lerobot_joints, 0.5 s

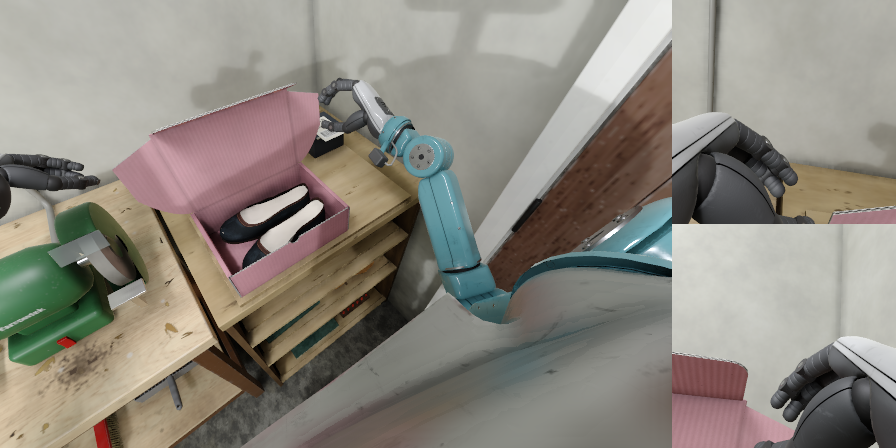R joints 8 13 20 119 52 -37 3, 533 -316 290, 79 45 -42, 59 -35 73, 30, tips 15 24 125, 21 70 125, 4 69 125. L joints 50 28 -36 100 33 -62 85, 614 107 277, 31 -72 -62, -92 -40 0, 30, tips 15 -25 124, 21 -69 126, 4 -69 125. Torso joints 412. Base. Head -34 52. Camera 99 -42 582, 51 -35 -78, -56 -83 0
{"right_j1.pos": 7.8, "right_j2.pos": 13.0, "right_j3.pos": 20.4, "right_j4.pos": 118.9, "right_j5.pos": 52.1, "right_j6.pos": -37.3, "right_j7.pos": 2.6, "right_grip.pos": 32, "right_thumb_x.pos": 14.6, "right_thumb_y.pos": 24.1, "right_thumb_z.pos": 124.5, "right_index_x.pos": 21.3, "right_index_y.pos": 70.0, "right_index_z.pos": 125.0, "right_middle_x.pos": 4.1, "right_middle_y.pos": 68.9, "right_middle_z.pos": 125.2, "left_j1.pos": 50.1, "left_j2.pos": 28.3, "left_j3.pos": -36.0, "left_j4.pos": 100.2, "left_j5.pos": 32.9, "left_j6.pos": -62.4, "left_j7.pos": 84.6, "left_grip.pos": 31, "left_thumb_x.pos": 15.3, "left_thumb_y.pos": -24.5, "left_thumb_z.pos": 124.4, "left_index_x.pos": 21.0, "left_index_y.pos": -69.3, "left_index_z.pos": 125.6, "left_middle_x.pos": 4.3, "left_middle_y.pos": -69.2, "left_middle_z.pos": 125.0, "t1.pos": 411.5, "forward.pos": 0.0, "left.pos": 0.0, "turn_left.pos": 0.0, "pan.pos": -34.3, "tilt.pos": 51.7}

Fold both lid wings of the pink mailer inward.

{"right_j1.pos": 34.6, "right_j2.pos": 25.3, "right_j3.pos": 17.3, "right_j4.pos": 94.1, "right_j5.pos": 52.3, "right_j6.pos": -68.6, "right_j7.pos": 22.9, "right_grip.pos": 31, "right_thumb_x.pos": 14.8, "right_thumb_y.pos": 24.2, "right_thumb_z.pos": 124.5, "right_index_x.pos": 21.3, "right_index_y.pos": 69.9, "right_index_z.pos": 124.9, "right_middle_x.pos": 4.1, "right_middle_y.pos": 69.9, "right_middle_z.pos": 125.2, "left_j1.pos": 49.5, "left_j2.pos": 26.5, "left_j3.pos": -36.9, "left_j4.pos": 99.8, "left_j5.pos": 30.5, "left_j6.pos": -62.2, "left_j7.pos": 85.6, "left_grip.pos": 31, "left_thumb_x.pos": 15.4, "left_thumb_y.pos": -24.5, "left_thumb_z.pos": 124.9, "left_index_x.pos": 21.0, "left_index_y.pos": -69.7, "left_index_z.pos": 125.5, "left_middle_x.pos": 4.3, "left_middle_y.pos": -68.9, "left_middle_z.pos": 124.7, "t1.pos": 412.1, "forward.pos": 0.2, "left.pos": 0.2, "turn_left.pos": 0.0, "pan.pos": -34.3, "tilt.pos": 51.7}
